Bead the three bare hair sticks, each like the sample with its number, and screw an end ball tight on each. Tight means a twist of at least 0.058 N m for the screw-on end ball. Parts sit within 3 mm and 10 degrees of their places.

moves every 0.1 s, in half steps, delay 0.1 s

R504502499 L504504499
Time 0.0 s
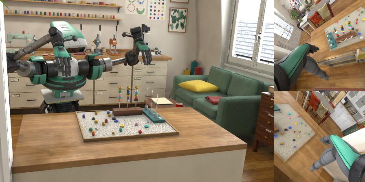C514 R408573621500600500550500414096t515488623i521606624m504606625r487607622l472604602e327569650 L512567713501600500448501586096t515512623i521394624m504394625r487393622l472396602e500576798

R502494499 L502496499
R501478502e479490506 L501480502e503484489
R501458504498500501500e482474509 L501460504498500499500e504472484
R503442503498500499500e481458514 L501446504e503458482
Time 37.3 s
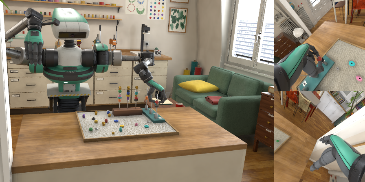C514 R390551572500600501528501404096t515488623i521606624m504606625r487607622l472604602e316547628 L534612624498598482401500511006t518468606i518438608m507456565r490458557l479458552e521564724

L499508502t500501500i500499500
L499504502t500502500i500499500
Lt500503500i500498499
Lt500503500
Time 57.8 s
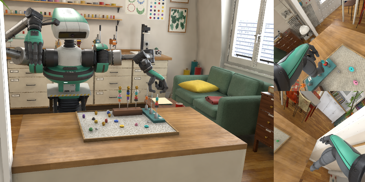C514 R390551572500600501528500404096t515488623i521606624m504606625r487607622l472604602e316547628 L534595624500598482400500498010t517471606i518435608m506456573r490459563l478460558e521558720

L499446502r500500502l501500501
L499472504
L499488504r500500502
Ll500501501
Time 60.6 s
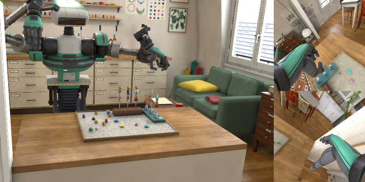C514 R390534572500600501528501404096t515488623i521606624m504606625r487607622l472604602e317530632 L534566624501598482400500498010t517471606i518435608m506456574r490459566l479461560e517556713

L479500514502500499500t500504500i500496500
L460498521e495498483
L443498526504498501500e500470492
L424498533506496500500e502434499
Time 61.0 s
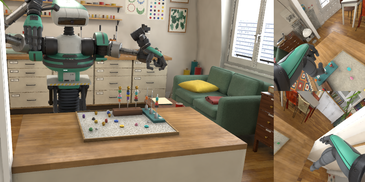C514 R390534572500600501528501404096t515488623i521606624m504606625r487607622l472604602e317530632 L528566627501599483400501498015t517474606i518432608m506456574r490459566l479461560e518555713

L414500540506494500500e501416502
Re517502495 L408502544507494502500e493416498
L408506544507494504500e487422489
L408518544509496502500e485432481
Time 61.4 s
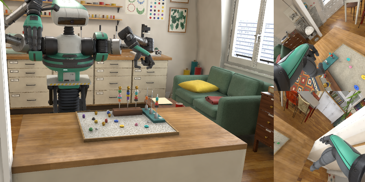C514 R389534572500600501528501404096t515488623i521606624m504606625r487607622l472604602e317530632 L511566634502599487400501494016t517475606i518431608m506456574r490459566l479461560e518541717

L408534544509496502500e484450473
L406556544509496502500e484466463
L406576542509494504500e481464455
L406592542509494504500e472456443
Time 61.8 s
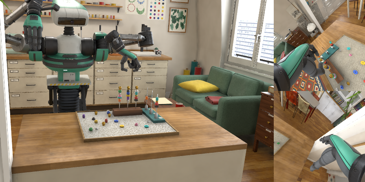C514 R390534572500600501528501404096t515488623i521606624m504606625r487607622l472604602e317530632 L493574642502600492400502491016t517475606i518431608m506456574r490459566l479461560e516531716

L408596542507494502500e466464430
L410600543507494502500e468488420
L414602540507496502500
L429602534507496502500
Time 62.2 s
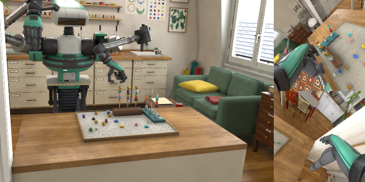C514 R389534572500600501528501404096t515488623i521606624m504606625r487607622l472604602e317530632 L475594650502600497401501487016t517475606i518431608m506456574r490459566l479461560e511525705

L445602527505498503500
L467600517503498503500e475538440
Re517504493 L484598509e483550453
L493588504e489556466
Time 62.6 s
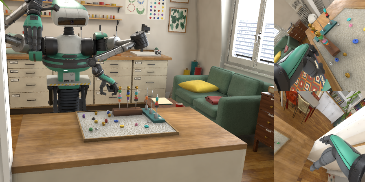C514 R390534572500600501528501404096t515488623i521606624m504606625r487607622l472604602e317530632 L465614654501600500401501486016t517475606i518431608m506456574r490459566l479461560e506531691

L497574505e491546474
L499552504
R499506504500500500500 L499536504
L500514500500500500500
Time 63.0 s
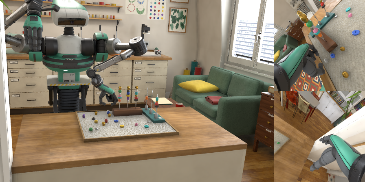C514 R390535572500600501528501404096t515488623i521606624m504606625r487607622l472604602e317530632 L465628654501600500401501486016t517475606i518431608m506456574r490459566l479461560e504540685

hold
hold
hold
L499502502
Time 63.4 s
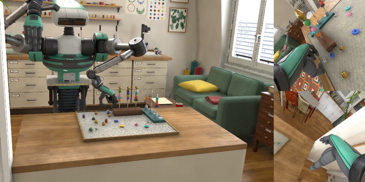C514 R390534572500600501528501404096t515488623i521606624m504606625r487607622l472604602e317530632 L465629654501600500401501486016t517475606i518431608m506456574r490459566l479461560e504541685

L499504502
L499516496
L500528492498500501500
L500538492
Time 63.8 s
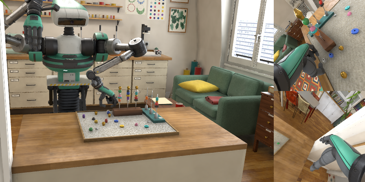C514 R390534572500600501528501404096t515488623i521606624m504606625r487607622l472604602e317530632 L465631653501600500401501486016t517475606i518431608m506456574r490459566l479461560e503541685

R499502504 L499540498t500497500i500503500
L499532502t500495500i500505500e493530491
L499522504i500505500
Li500505500
